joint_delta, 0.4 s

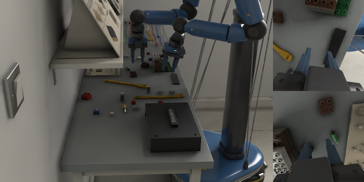R joints -29 5 94 0 -99 -65, 419 -31 834, 0 -1 -100, 100 7 0, 38. L joints -26 -30 124 0 -80 -63, 281 119 842, 22 -10 -97, -98 -3 -22, 38. Torso joints 742. Base. Camera 531 1786 1505, -5 -91 -42, -100 6 -1

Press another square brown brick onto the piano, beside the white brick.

R428605350504550555500 L508489501497516491500 B500500500
